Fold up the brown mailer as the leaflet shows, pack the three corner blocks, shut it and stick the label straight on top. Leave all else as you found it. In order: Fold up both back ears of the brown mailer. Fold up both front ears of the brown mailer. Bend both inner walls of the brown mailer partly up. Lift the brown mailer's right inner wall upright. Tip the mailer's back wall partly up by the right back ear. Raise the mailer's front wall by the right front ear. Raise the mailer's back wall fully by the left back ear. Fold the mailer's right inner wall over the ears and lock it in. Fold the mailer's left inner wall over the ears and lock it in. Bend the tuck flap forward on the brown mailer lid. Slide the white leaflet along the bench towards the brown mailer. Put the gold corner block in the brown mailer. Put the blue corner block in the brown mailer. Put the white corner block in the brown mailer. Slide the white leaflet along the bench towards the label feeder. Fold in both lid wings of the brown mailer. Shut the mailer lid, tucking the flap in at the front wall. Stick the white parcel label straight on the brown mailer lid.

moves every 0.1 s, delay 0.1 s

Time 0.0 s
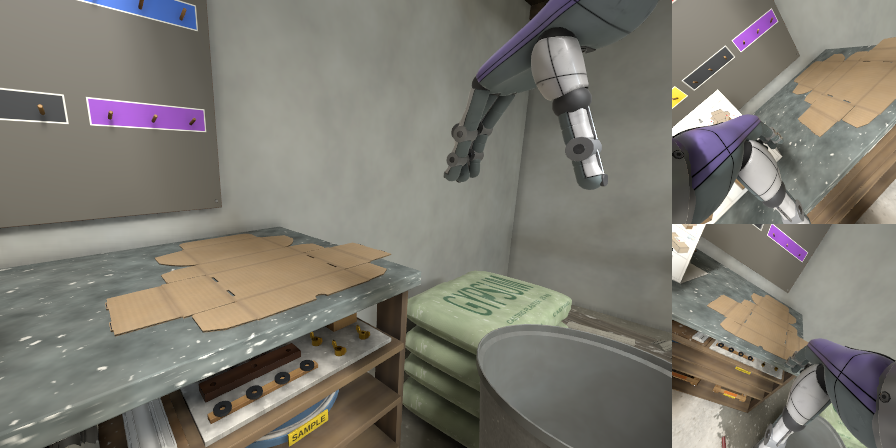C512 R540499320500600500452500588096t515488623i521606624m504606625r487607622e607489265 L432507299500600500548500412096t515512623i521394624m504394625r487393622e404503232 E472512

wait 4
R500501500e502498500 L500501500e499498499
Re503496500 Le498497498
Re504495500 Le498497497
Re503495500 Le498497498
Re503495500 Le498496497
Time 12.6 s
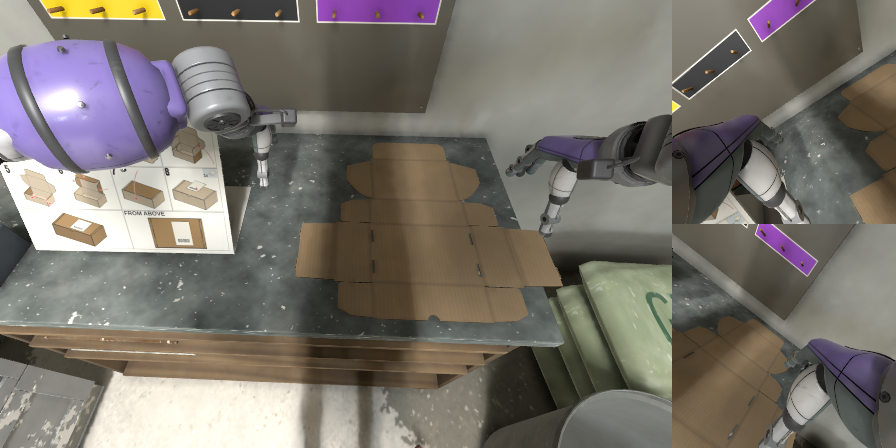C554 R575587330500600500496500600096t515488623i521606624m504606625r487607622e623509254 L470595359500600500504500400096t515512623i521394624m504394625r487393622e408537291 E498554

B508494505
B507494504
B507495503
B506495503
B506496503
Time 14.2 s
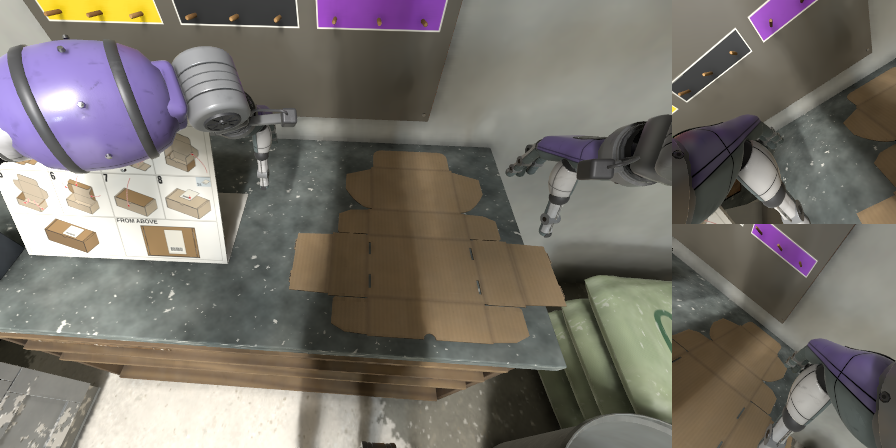C554 R575587330500600500496500600096t515488623i521606624m504606625r487607622e623509254 L470595359500600500504500400096t515512623i521394624m504394625r487393622e408537292 E498554

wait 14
R502500501
R507499502500500499500
R515498505501501497500e503505494
R524497507501502495500e504508492
R534498508500502493500e506511488
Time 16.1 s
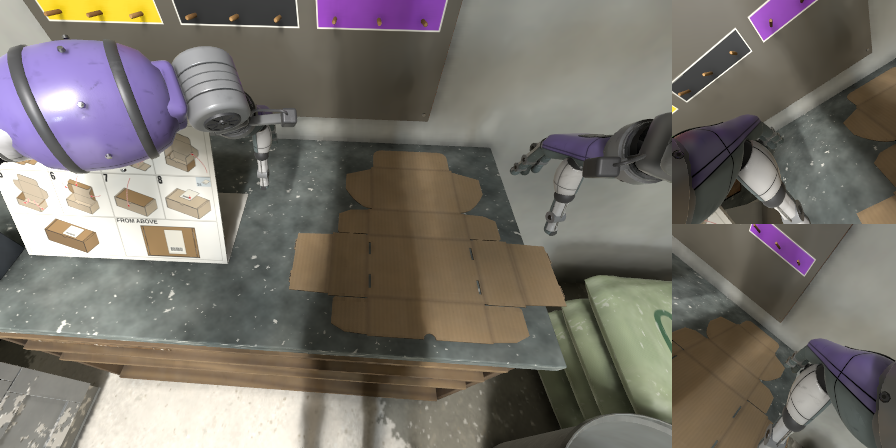C554 R578587331502600500497500600096t515488623i521606624m504606625r487607622e624509253 L470595359500600500504500400096t515512623i521394624m504394625r487393622e408537292 E498554

R541498508500502492500e506513486
R547500507499502492500e506519486
R551501505497502492500e506523485
R553505501495501492500e504526487
R552511497493499493500e504531487
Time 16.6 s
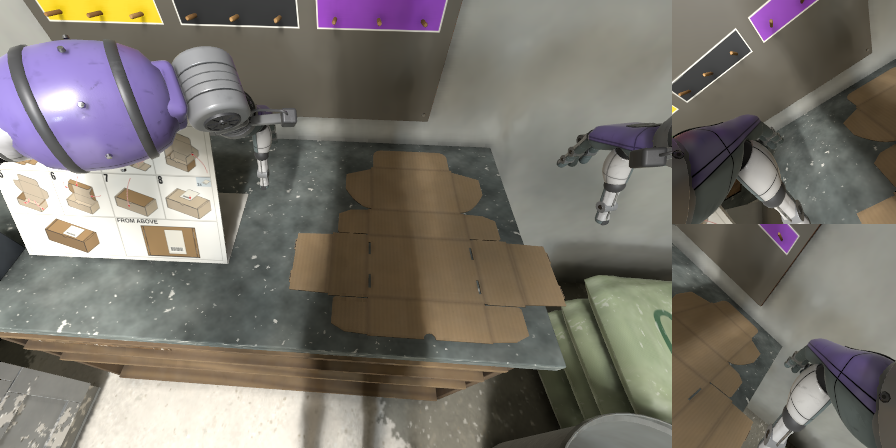C554 R600587335514599499500501600096t515488623i521606624m504606625r487607622e627518247 L470595359500600500504500400096t515512623i521394624m504394625r487393622e408537292 E498554

R547515494491496495500e502534489
R542521492490493497500e499537494
R533527491489490500500e497540499
R521528494489486502500e494540504
R510534494489482505500e492539509
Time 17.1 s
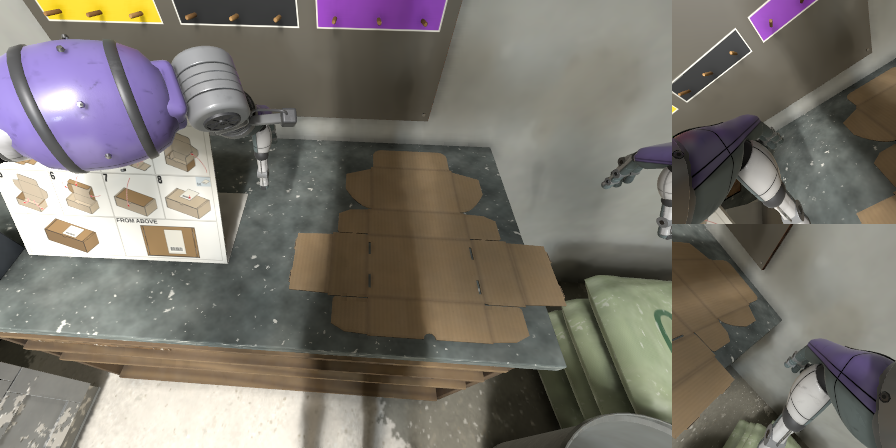C554 R624595332521597485492517598096t515488623i521606624m504606625r487607622e628536242 L470595359500600500504500400096t515512623i521394624m504394625r487393622e408537292 E498554

R499535499491479507500e489538514
R490533504494476508500
R480531509496473510500
R472528512498471511500
R467522515501471511500
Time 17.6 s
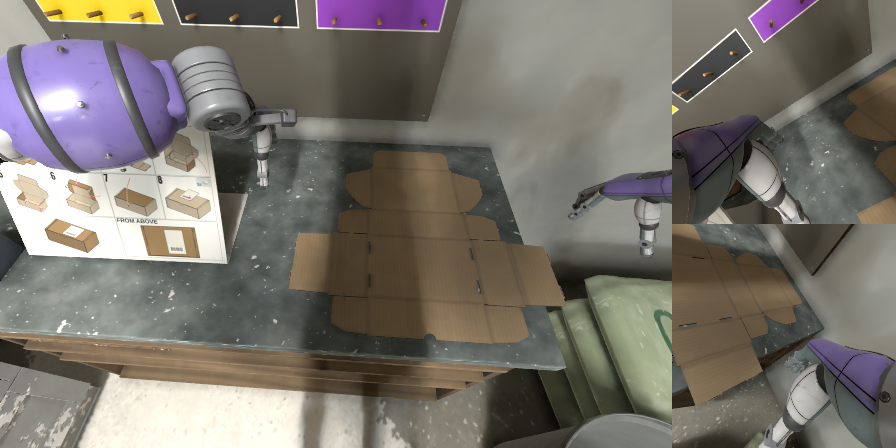C554 R622613332516596478453526584096t515488623i521606624m504606625r487607622e621555250 L470595359500600500504500400096t515512623i521394624m504394625r487393622e408537292 E498554

R464517518503471511500
R462512519505472510500e480514529
R463508519507474509500e482509527
R466504518507477509500e483506524
R469501516507480508500e484505522
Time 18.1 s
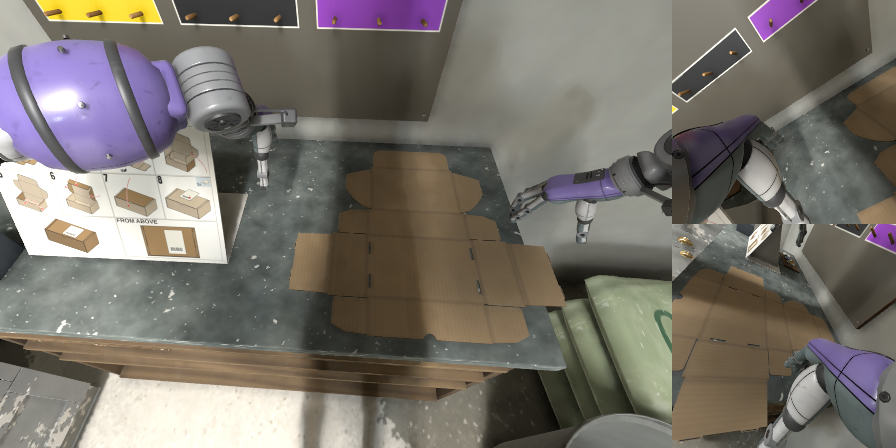C554 R603621341505599490414510550096t515488623i521606624m504606625r487607622e611565265 L470595359500600500504500400096t515512623i521394624m504394625r487393622e408537292 E498554

R473499514507484506500e486503518
R478499511506487505500e488501514
R485499508504491504500
R492500504502495502500
hold
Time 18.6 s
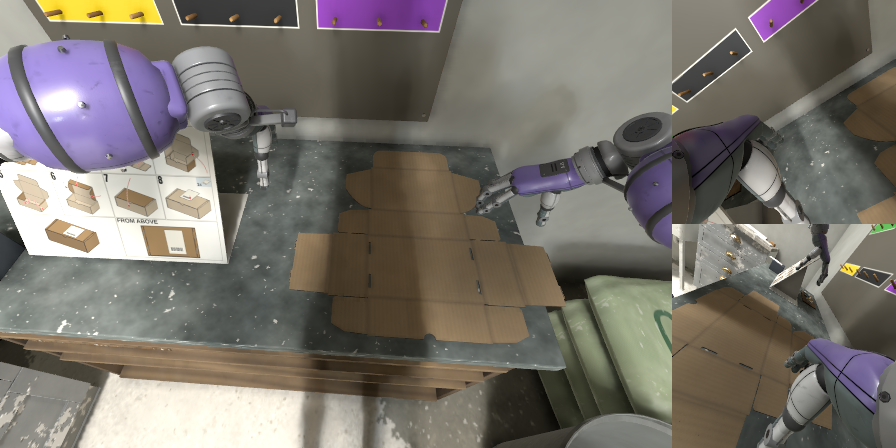C554 R589621348495600500403495525096t515488623i521606624m504606625r487607622e604567274 L470596359500600500504500400096t515512623i521394624m504394625r487393622e408537292 E498554

hold
R500500499500500500500
hold
R500500500
Li499500500m500507500r500502500
Li497500500m500533494r500520501
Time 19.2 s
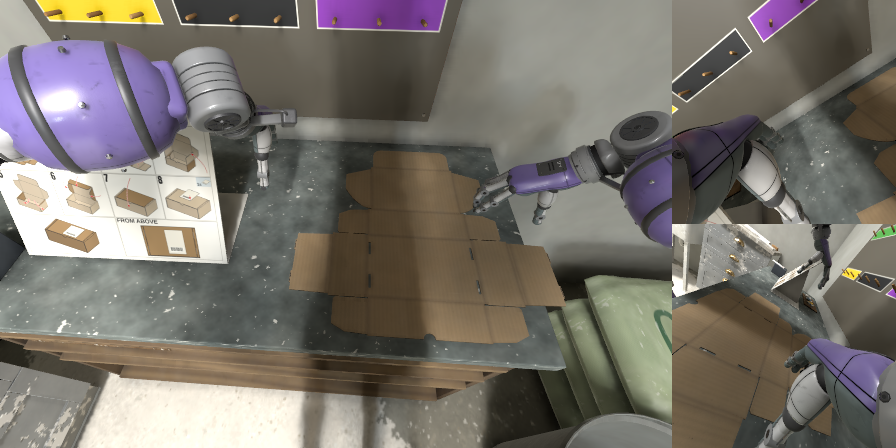C554 R589621348495600501403495523096t515488623i521606624m504606625r487607622e603567275 L470596359500600500504500400096t515512623i521394624m504394625r487393622e408537292 E498554

Li495500500m501556473r501552487
Li495500500m502552457r502563457
Lm502529460r502543447
Lr502515460
Lm501502491r501502486
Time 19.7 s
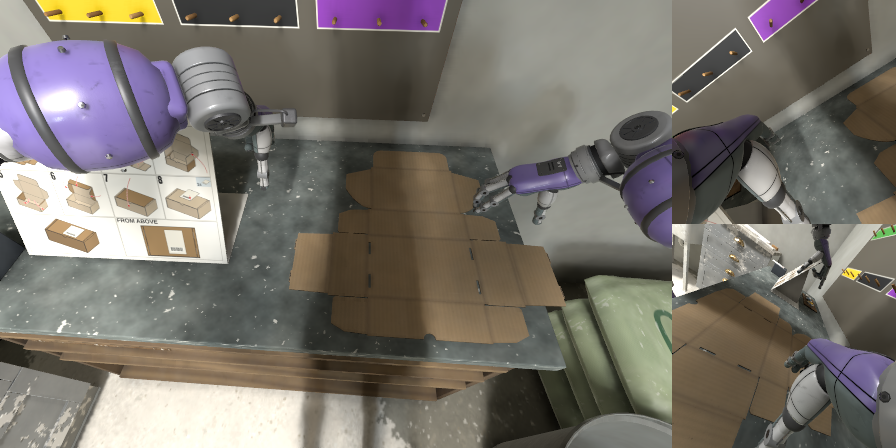C554 R589621348495600501403495523096t515488623i521606624m504606625r487607622e603567275 L470596359500600500504500400072t515512623i515395624m506456582r489460576e408537292 E498554

Lm500500494r500500494
Lm500500496
hold
Ri499500500m500496500
Ri497500500m500476497r500484501
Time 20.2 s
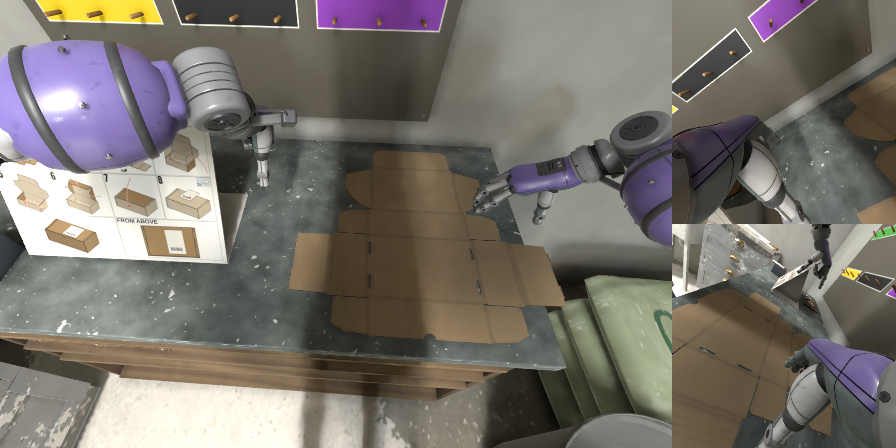C554 R589621348495600501403495523096t515488623i521606624m504606625r487607622e603567275 L470596359500600500504500400072t515512623i515395624m506456574r490460566e408537292 E498554

Ri496500500m501449480r500456492
Ri495500500m502445456r502438465
Rm502465456r503451448
Rm501487472r503477457
Rr501496479
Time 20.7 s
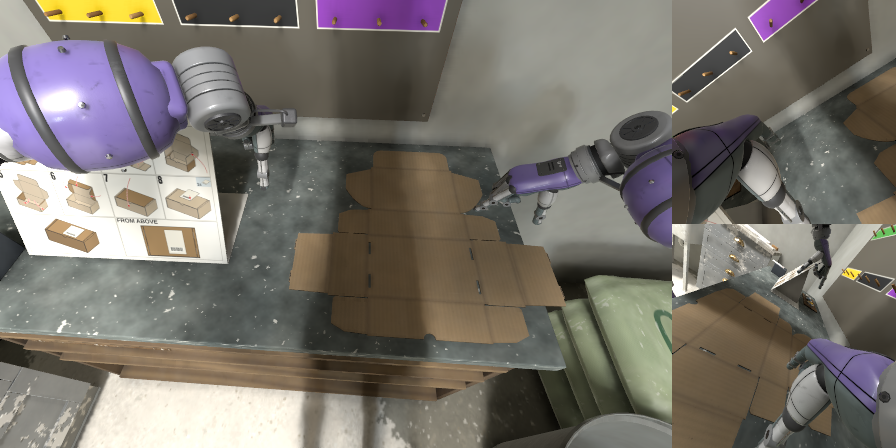C554 R589621348495600501403495523073t515488623i515605624m506545582r490540581e603567275 L470596359500600500504500400072t515512623i515395624m506456574r490460566e408537292 E498554

Rm500499495r500499493
Rr500501496
Rr500501497
Rt500503501i500498501r500501498 L502501500500502500500t500498501i500502501
R500502501 L507507500500508500500
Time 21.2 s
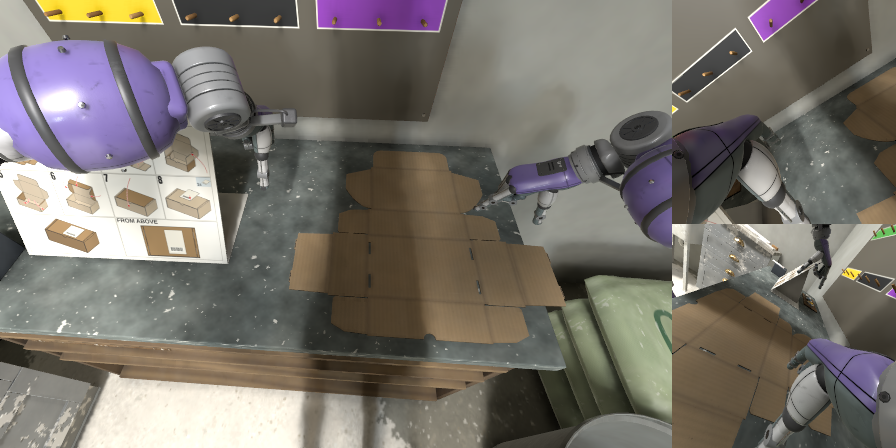C554 R589621348495600501403495523072t515488623i515605624m506544574r490540567e603567275 L470596359500600500503500400071t515512623i515395624m506456574r490460566e408537292 E498554

R500503501i500495502 L513512501500515500500t500497501i500504501
R500504501t500502501i500494502 L516515501501518499500t500495501i500507502
R500504501t500513503i500484504m500500497r500500497 L517515501501518499500t500486503i500516503m500500497r500500498
R500505501t500505500i500497500m500499500r499500500 L517515500501519499500t500497501i500503501m500500499r501500500
R500504501t500508502i500495501m500500499r500500499 L517514500501519499500t500491502i500509501m500500499r500500499
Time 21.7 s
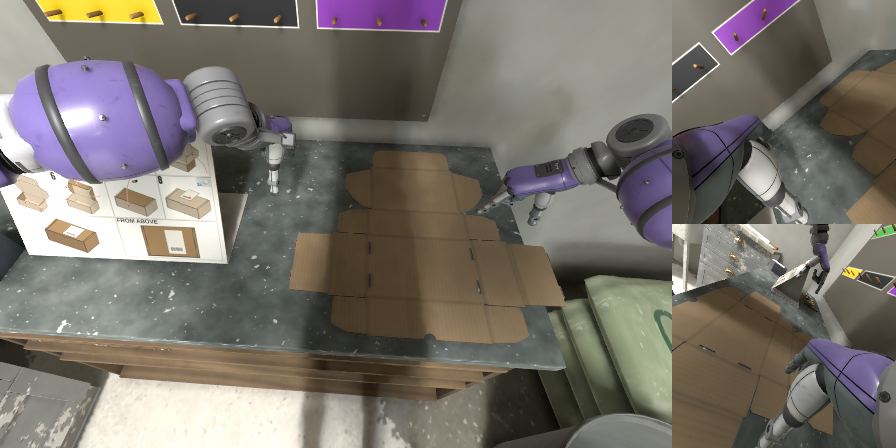C554 R588623349495600501403495523057t515496625i515593627m506544573r490540565e602567276 L477602359501600501476501403055t515502625i515407627m506456573r490460565e409540292 E498554

R500504501t500518502i501484501m500500498r500501498 L517515499501519499500t500503498i500496498m500500502r500500501
R500504502t500500499i500501499m500500501r500500501 L516515499500518499500t500501499i500499499e508502505
R500505502t500495498 L516516499500519500500t500503498i500497498m500500501e509501506
R499504502t499492497i499510497 L516514499501519500500t500498499i500503499e510502506
R500504501t500498499i500501499 L516515498501519499500t500496500
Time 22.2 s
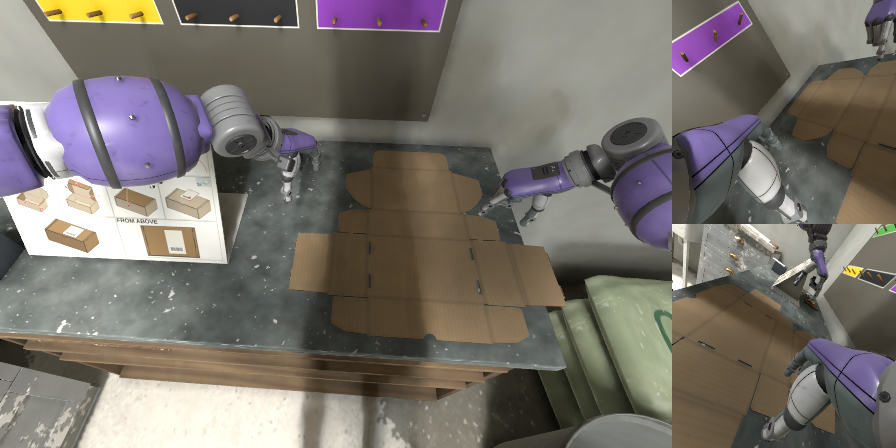C554 R588625349495600501403495523053t515500625i515593626m506543574r490540566e601567277 L486610359502600501445502417056t515503625i515406625m506456574r490460566e413541294 E498554

R500503501t500504499i500497499 L515514498500518499500t500495500i500504497
R500505501i500495497 L514515498500518499500t500495498
R500505501t500504497i500495495 L515515498501519499500t500492500i500507501m500500499
R500504501t500505493i500495492 L515515498501519500500t500479500i501520497m500500497r500500498
R499504501t500505493i500496492 L515515498501519500500t500499498i500504492m500500501r500500501
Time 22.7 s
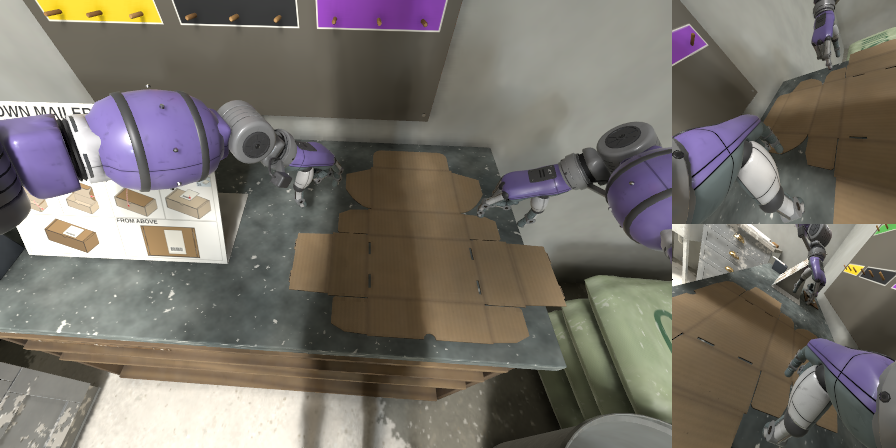C554 R589627350495600501403495523045t515505623i515587622m506543574r490540566e600568278 L494618358503600501421503439043t516494624i515414624m506456574r490460566e419545297 E498554

R499504501t500503494i500496492 L515514498501519499500t500501492i500498492m500500501r500500501
R500505501t500505491i500496493 L513515497501519499500i499493492r500500501
R500504502t500505492i500495493 L513515496501519500500t499501492i499499494
R500504502t500505492 L513515496501519500500t500496491i501503493
R500502501t500506500i501494499m500500498r500500498 L514516496501519500500t500494491i501503494
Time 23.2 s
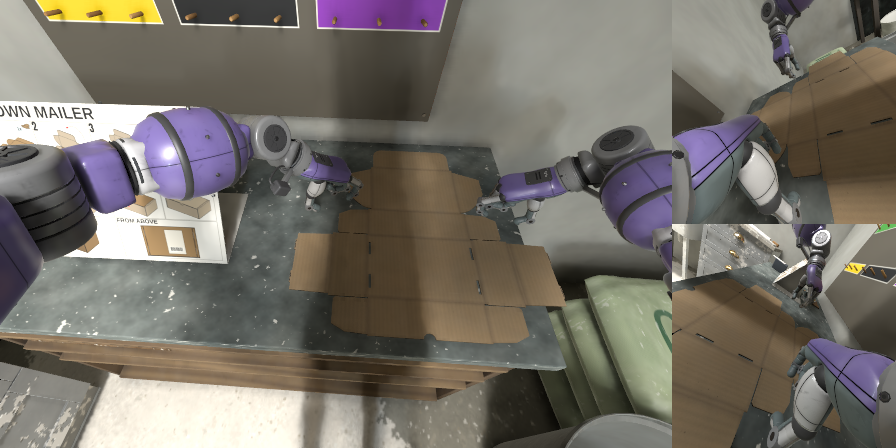C554 R588629351495600501403495523033t516513610i516579609m506543574r490540566e598568279 L501625357504600501405504469037t515490615i515419612m506456574r490460566e429554298 E498554

Rt500509499i501491498m500500497r500500497 L512514497501517499500t500495498i501504499
Rt500500498i500501499m500500501r501500500 L508508498500511500500t500491499i501508498m500500497r500500497
Rm500500502r500500502 L502503500500504500500t500498499i500501499m499500500r501500500
Rm500500502r500500502 Lt500501497i499498499m500500501r500500501
Li499495500
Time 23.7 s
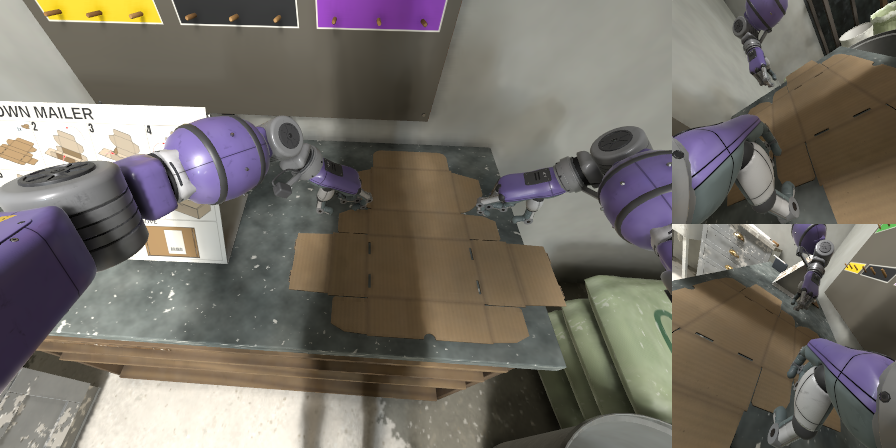C554 R588630351495600501403495523029t516516607i516577607m506543574r490540566e598568280 L505630356505600500401505489025t516481609i516425607m506457573r490460565e439560299 E498554

hold
hold
Le500509496
Le501515493
L500500499e503518491
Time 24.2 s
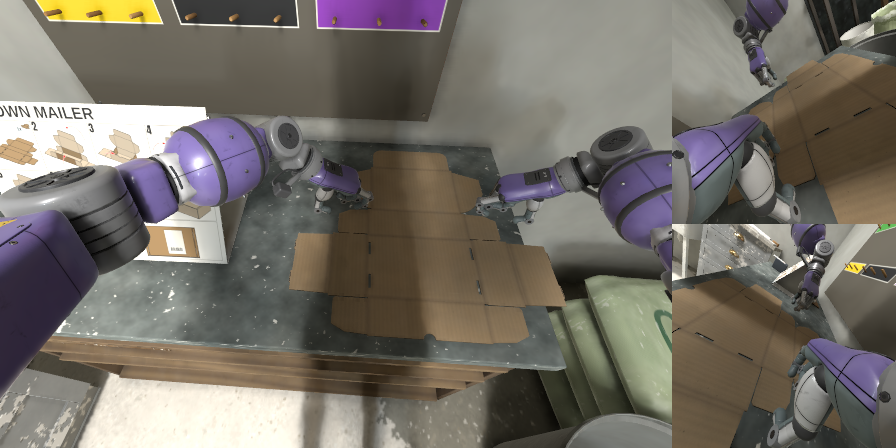C554 R588630351495600501403495523030t516516607i516578607m506543574r490540566e598568280 L505630356505600500401505488030t516484607i516421608m506456575r490460566e439561298 E498554

Le505515492
Le506515492
L500501500
hold
hold
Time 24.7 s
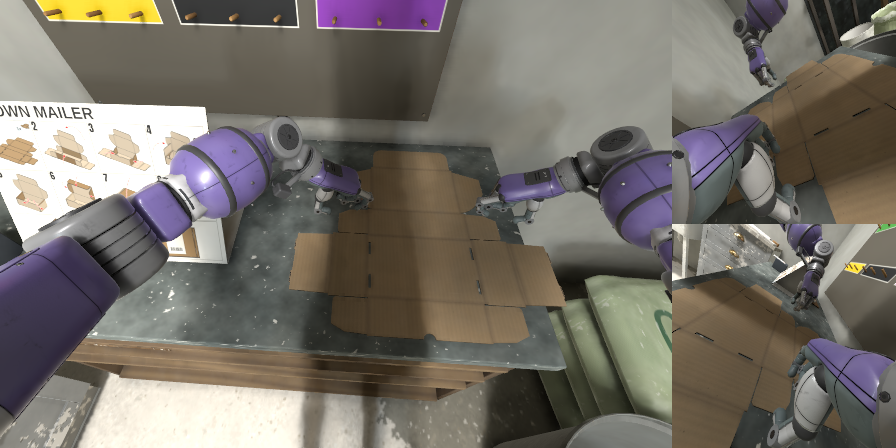C554 R588629351495600501403495523030t516516607i516578607m506543574r490540566e598568280 L505630355505600500401505488030t516484607i516421608m506456575r490460566e441568294 E498554

R496515500 L504514500
R493528501 L508527500
R494528501 L507528499
R497517501 L503518500
R499508499 L500508500
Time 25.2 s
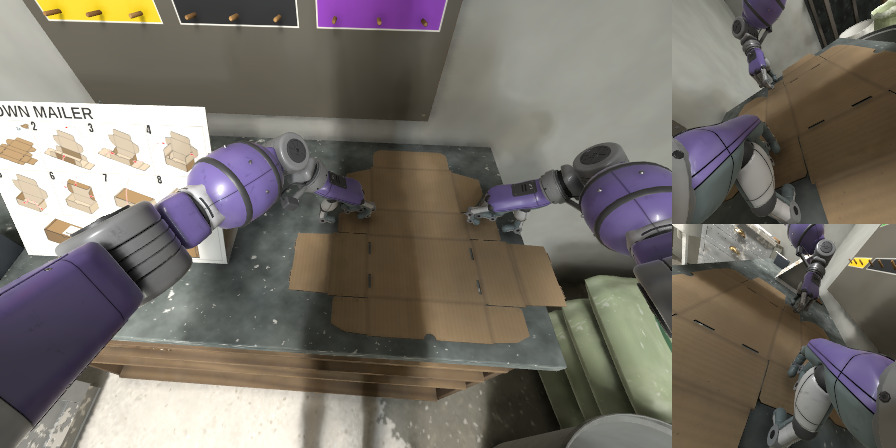C554 R586639351495600501403495523030t516516607i516578607m506543574r490540566e593569282 L507638355505600500401505488030t516484607i516421608m506456575r490460566e447570294 E498554

L500503500
Rt501500500
hold
R499502500 L501502500
R495502501t501499500 L505502500
R490500501 L510500499
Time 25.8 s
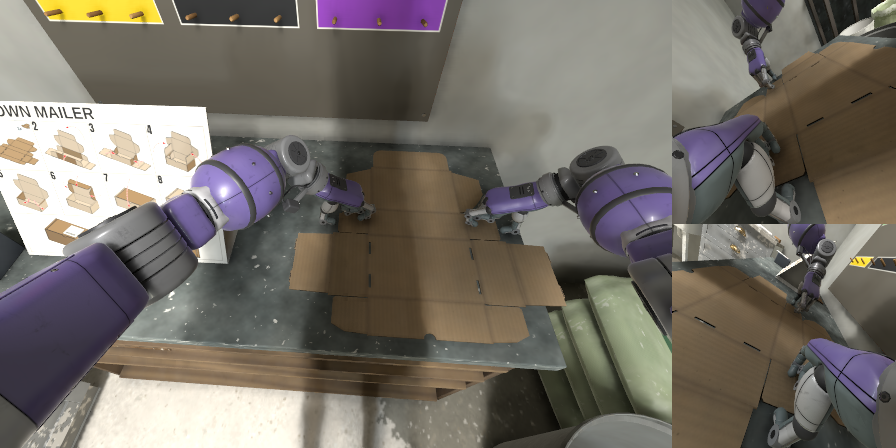C554 R586639351495600501403495523030t515516607i516578607m506543574r490540566e593570283 L507639356505600500401505488030t516484607i516422607m506456575r490460566e448571294 E498554

R490490501i500500501 L511491499
R492480500t501500500 L509480499
R488473501 L512472499t501498498
R483474500t501503499 L517473498t501497498
R479479501 L522477498t501496497
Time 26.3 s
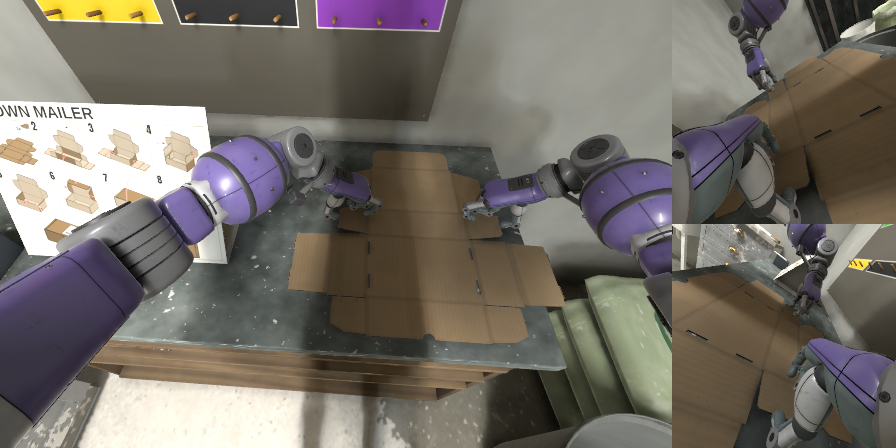C554 R582633351496600501403495523033t516512608i516578608m506543574r490540566e596571279 L511633355505600501401505488033t515487609i516421607m506456575r490460566e447569295 E498554

R475483501t501505498i500500499 L527481498t501496498
R471489501e501502497 L530488497t501495498
R469495501499501501500 L531495497500499499500
R469503503499505502500t501502499 L531503499500495499500
R471509504500510502500 L528504502500490499500
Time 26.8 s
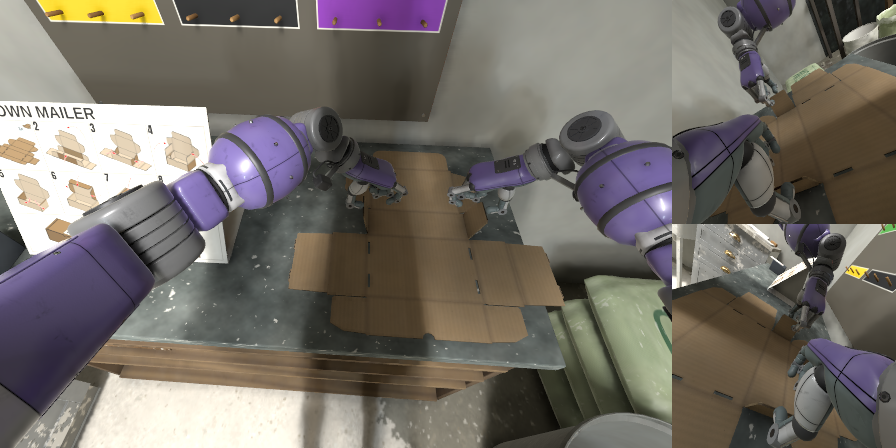C554 R571623353496600502403496524028t516517606i516578607m506543574r490540566e598571277 L523624355505600500401505488028t516482606i516421607m506456575r490460566e452566298 E498554

R478515504501515503500 L522509503500485498500t500501500
R486517505501518504500t499498501 L515513504501481497500t500502500
R492514505502520504500t499498501 L508514504502480496500
R494514505503520504500t499498501 L505514504503480496500t500502500
R495514504503519504500t499498500 L505514504503481496500
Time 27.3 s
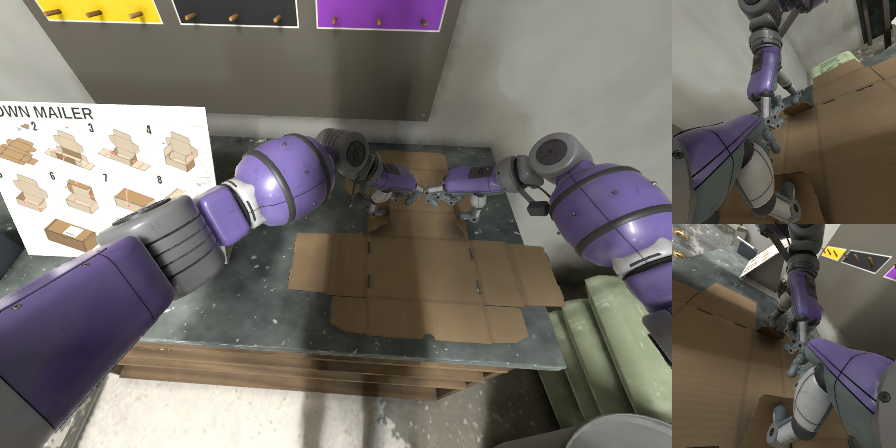C554 R561629355492600504413491548029t516517607i516578607m506543574r490540566e596577272 L533629356508600503408509462028t516483606i516422607m506456575r490460566e456570295 E498554

R496515504503520504500 L505515504503480496500t499502500
R496517504503520503500 L504517503502480496500
R496517504503518502500t500499500 L504517503502482497500t499502500e506513489
R497512502502512502500 L503512502502488498500e505508493
Le502504497
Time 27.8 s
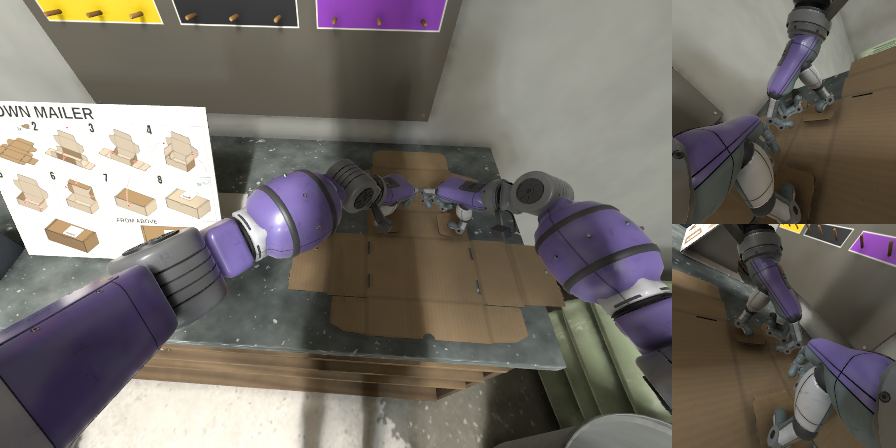C554 R559636357489599512435483574030t515516607i516578607m506543574r490540566e595583264 L535636359513599511427517433030t515484607i516421607m506456575r490460566e457577290 E498554

R499506500 Lt502501500
Rt502499500
Lt503501500
R500503500500498500500t503499500 L498503500500501500500
R509487498498492498500 L489488500498507502500t503501500
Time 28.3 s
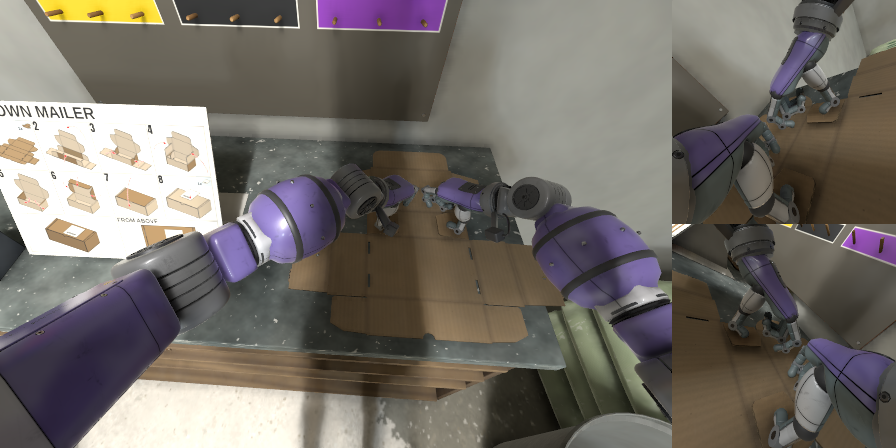C554 R559636358489598514439483577030t514516607i516578607m506543574r490540566e595584263 L536636359512598512430518431031t514485607i516421607m506456575r490460566e457577290 E498554

R520469495497486497500 L479469499497514504500t503501500
R526456490497483496500t501499500 L473455494497517504500
R525459481496483496500t499500500 L472459483496517505500t499500500
R522470468496484496500 L474470470497517504500
R518483456497485497500 L477482459497516503500t499499500
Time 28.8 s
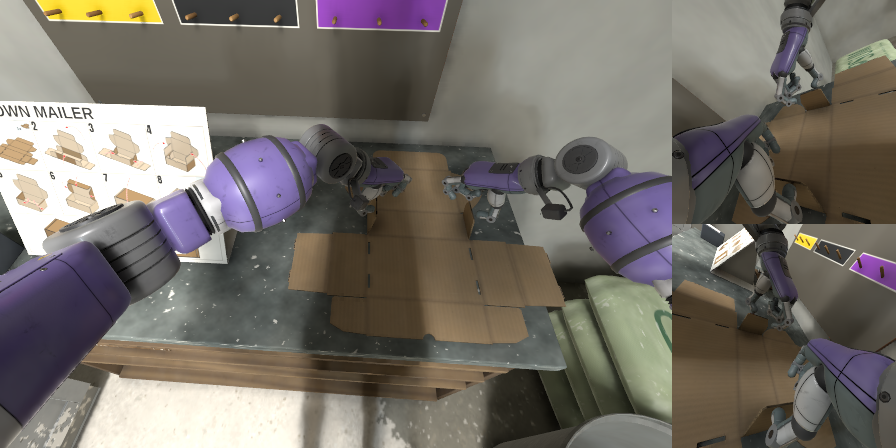C554 R569620351493600506421491560031t517515607i516578607m506543574r490540566e603575264 L524620354507600505415509449031t517485607i516421607m506456575r490460566e444570294 E498554

R516494449498485498500 L477494451498514502500e461499489
R516498447499486499500 L476499449498514502500
R516506448499487500500 L477506450499513501500
R516513449499488500500e520479465 L478512451499512501500
R515519451499489500500 L478519452499512501500
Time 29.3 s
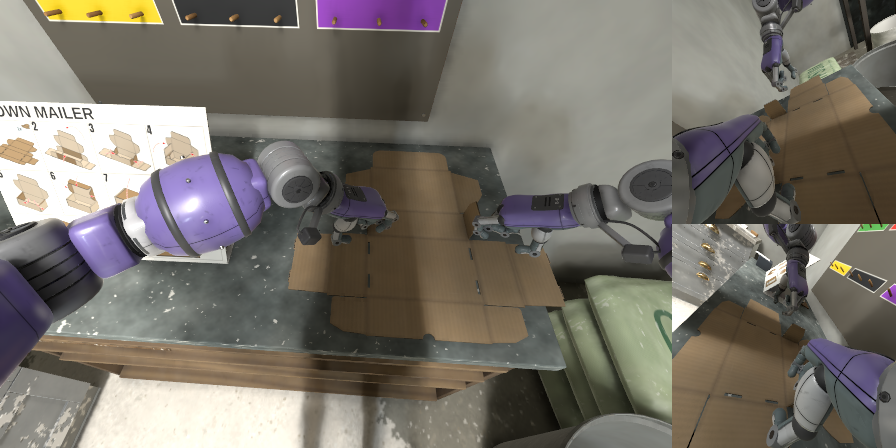C554 R578619326495600503409494540031t516515607i516578607m506543574r490540566e616566248 L513619329506600503405506470030t516484607i516421607m506456575r490460566e424570288 E498554

R514523452499490500500 L479523454499511501500
R514526453499490500500 L480526455499510500500
R513524457499491500500 L482525458499509500500
R508516472499494500500 L488516473499506500500
R503506489 L496506490
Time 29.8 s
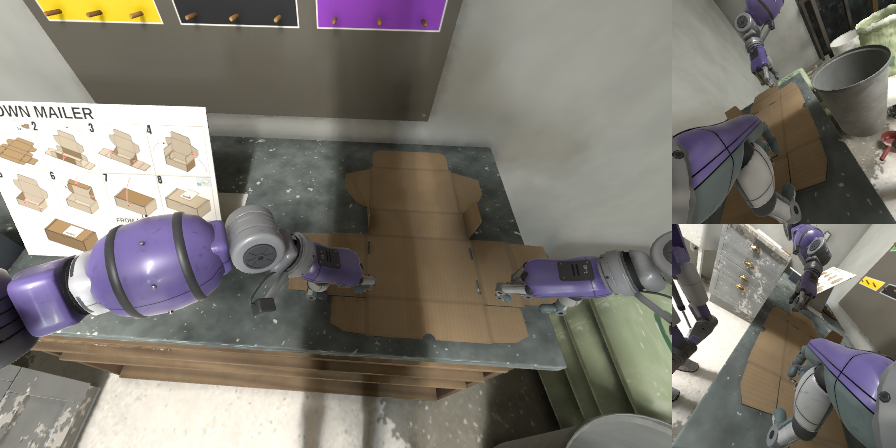C554 R585631302495600501403494524031t516515607i516578607m506543574r490540566e622558233 L503631307505600501401505487030t516484607i516421607m506456575r490460566e411573275 E498554

hold
hold
R496511500 L502511500
R493521500 L503521500
R493522501 L503522500
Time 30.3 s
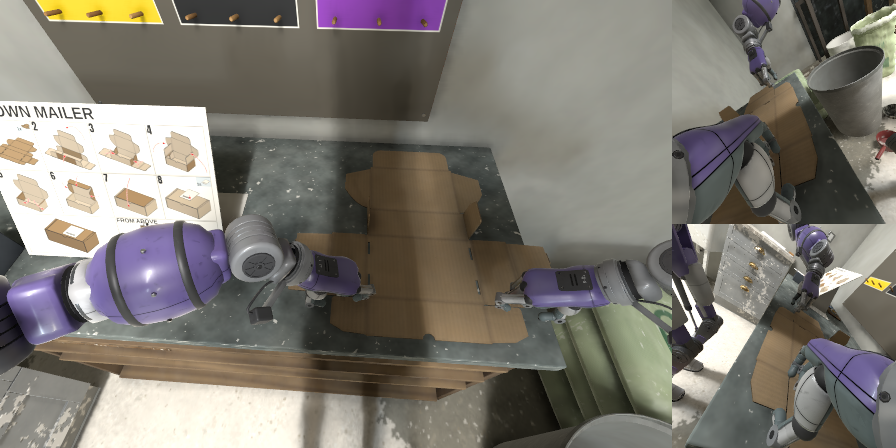C554 R584635301495600501403495523031t516515607i516578607m506543574r490540566e622559232 L503635306505600501401505488030t516484607i516421607m506456575r490460566e410574274 E498554

R496515501 L502515500
R499508500 L501507500
hold
R500502499 L500502500t500501500
hold
R499502500
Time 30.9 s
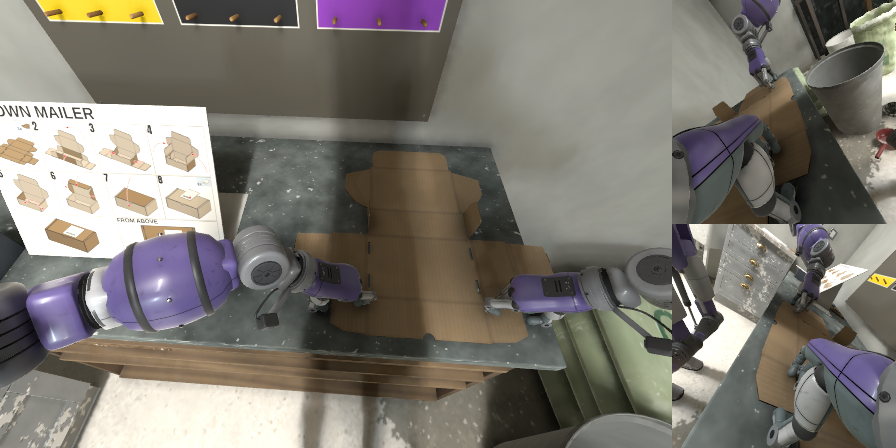C554 R583639301495600501403495523030t516516607i516578607m506543574r490540566e619564232 L504639306505600501401505488030t516484607i516422607m506456575r490460566e413577273 E498554

R495502500 L505502499
R490500500 L510500499
R489490500 L510490499e505497507
R491480501t500501500 L508479499
R489474501 L512473499t500498499
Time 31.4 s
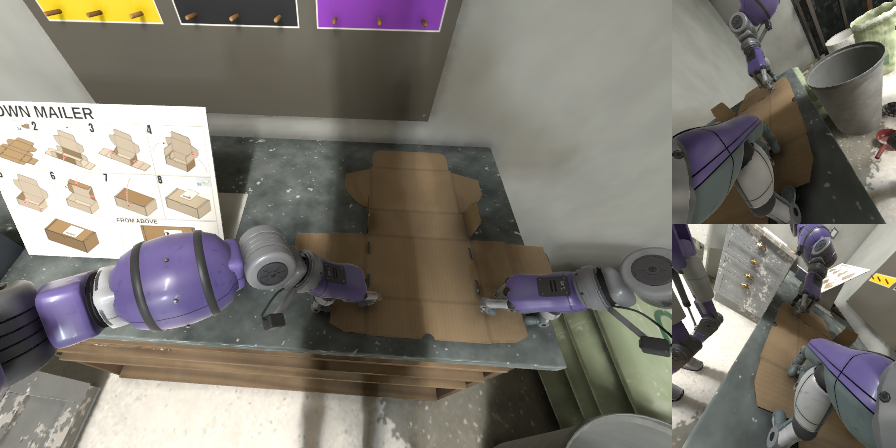C554 R580638301496600501403496523033t516513608i516578607m506543574r490540566e620564232 L506638305504600501401504488033t516487608i516422607m506456575r490460566e414577275 E498554

R484475500t500504498 L516474498
R479478501t500505498 L521477499t500496498
R475482501 L525482498t500495498
R471488501t500506498 L529487498t500494498
R470495501500501501500 L531494498
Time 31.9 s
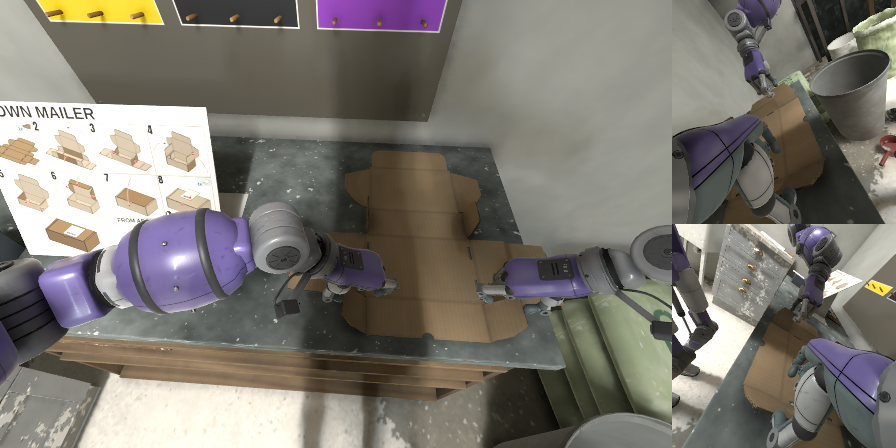C554 R573625302496600501403496523032t516514608i516578607m506543574r490540566e623557234 L513626306504600501401505488033t515487608i516421607m506456575r490460566e418575280 E498554

R470504503500505502500 L531503500499495499500
R471509505500510502500 L530505502500489498500t501499499
R478514505501515503500t500498501 L522509503501484497500t501500500
R486516505502518504500t500497501 L514513504502482497500t501501500
R492514505502520504500t500497501e495509487 L507514504502481497500
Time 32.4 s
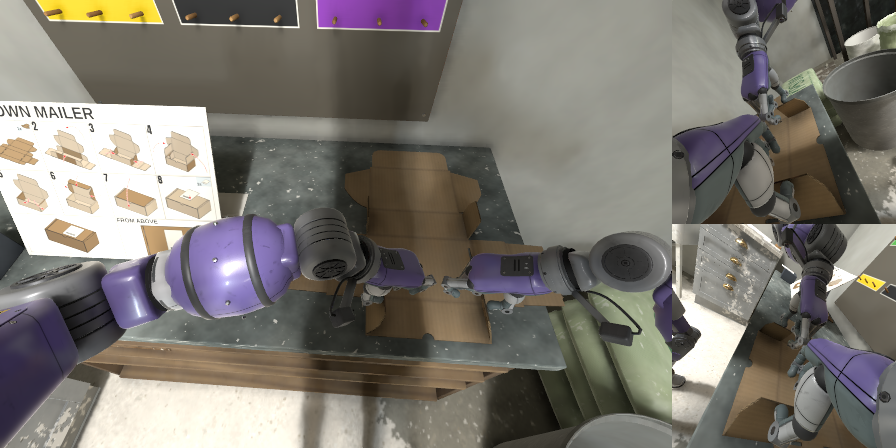C554 R559626303495600502407495536027t516519606i516578607m506543574r490540566e620563234 L528626305506600501403506475027t516482606i516421607m506456575r490460566e430581280 E498554

R494513505502520504500 L505513504502481496500t500502500
R495513505503520504500t500498500 L505513503502481496500
R496514504503520504500t500498500 L505515503503480496500t500502500
R496516503503520503500 L504517503503480497500t499502500
R497517503503518502500 L503518503503481497500
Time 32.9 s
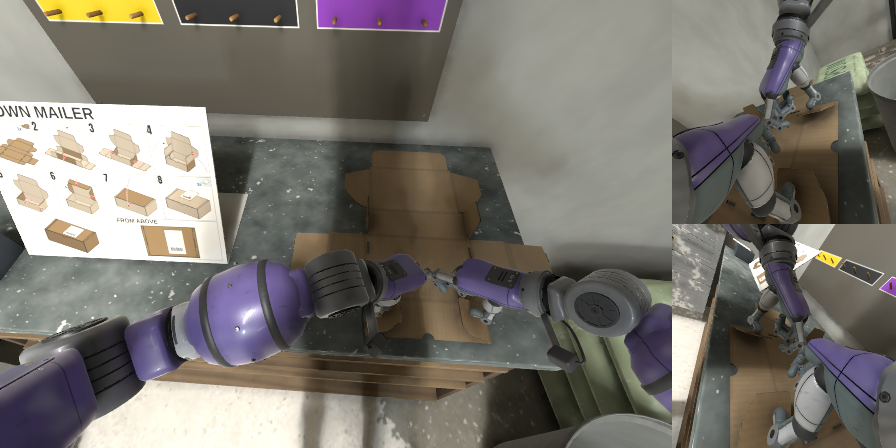C554 R556633306489599509426486566030t516516607i516578607m506543574r490540566e616570226 L531633308512599507418514444029t516483607i516422607m506456575r490460566e434592268 E498554

R498513502502512501500t500499500 L502513502502488498500t499502500
hold
hold
Rt502499500 Lt502502501
R499506500501500501500
